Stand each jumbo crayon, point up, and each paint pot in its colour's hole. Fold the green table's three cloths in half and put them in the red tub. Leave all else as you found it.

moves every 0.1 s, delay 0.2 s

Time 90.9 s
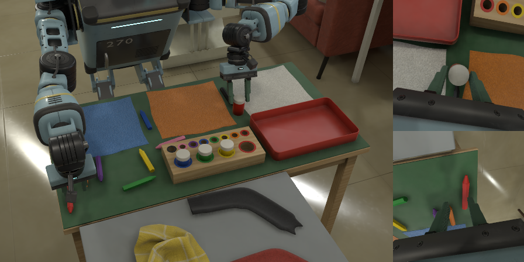C542 R423729450489596527408500460037e409677509 L540730545508594467402500478040e588674619

hold
L500500500500500500496
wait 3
L500489500
L500477500
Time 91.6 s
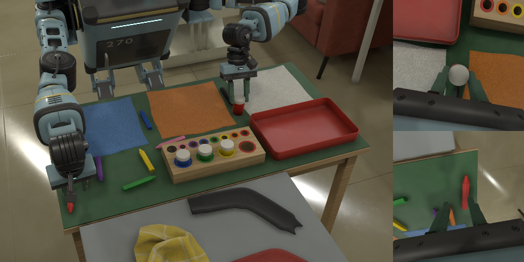C542 R423729450489596527408500460037e409677509 L540730545507594467402500478038e588674619

L500466499e499484501
L500461495e498482498
L500467483500501500500e496485487
L501479469e493489476
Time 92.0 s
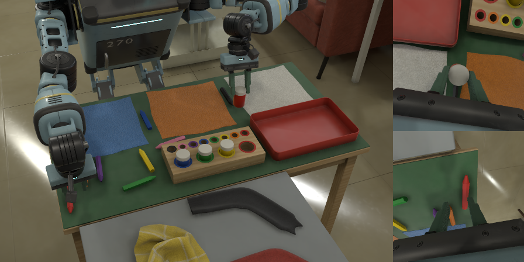C542 R423729450489596527408500460037e409677509 L540719545508594467402500478038e588670619

L501491460e491493469
L501497458e490497468
L501500457e489498468
L501501457e487498469
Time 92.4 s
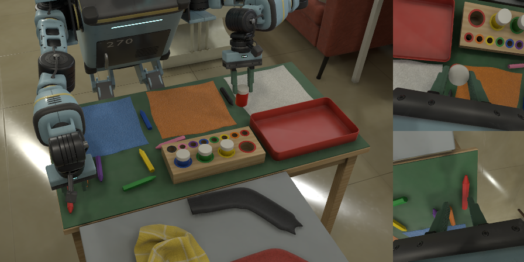C542 R423730450489596527408500460037e408677509 L540711531507594467402500479038e585665610

L501501456e486499469
R500501500 L501501457e485500470
L501501457e483501470
L502503458e482502471
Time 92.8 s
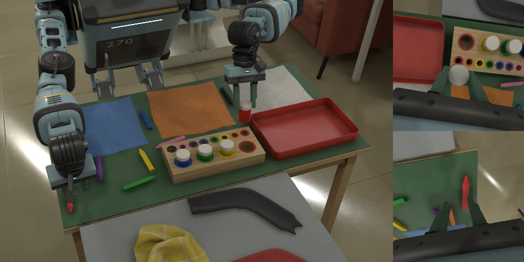C542 R423730450489596527408500460037e408677509 L541711512507594467402500479038e579664596

L501507465e484504476
L501512474e488506483
L501515486e494507491
L500514496
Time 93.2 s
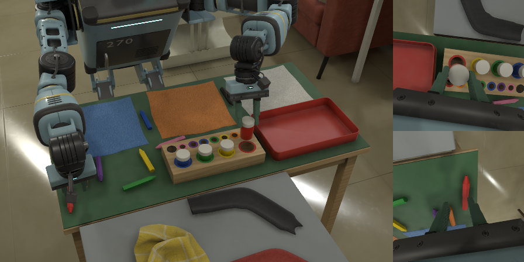C542 R423730450489596527408500460037e408677509 L541713495507594467402500479038e572665583

L500508500
hold
L500500500500500501500
hold
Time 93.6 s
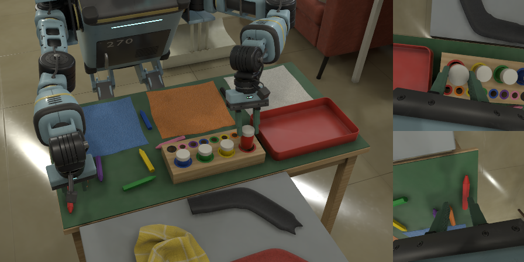C542 R423730450489596527408500460037e408677509 L541718493508594467402500479038e570667581

L501500500
L502500500
L503501499500499500500
L502502499
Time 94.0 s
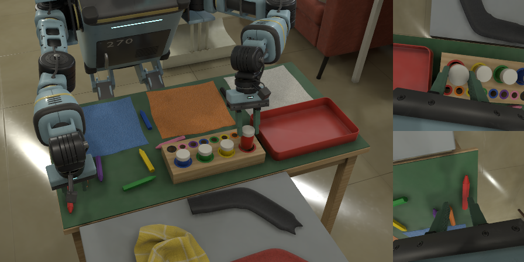C542 R423730450489596527408500460037e408677509 L541718493507594467402500479038e570668581

L501502499
L500503500
L500504500
L500505500
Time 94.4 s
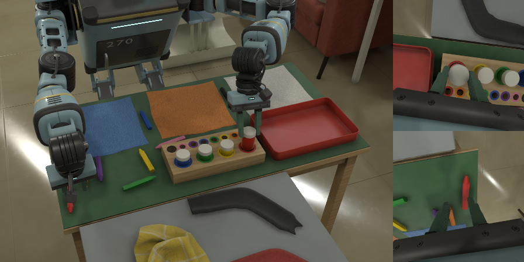C542 R423730450489596527408500460037e408677509 L542719493507594467402500478038e570668581

L500505500
L500505500
L500505500
L500505500
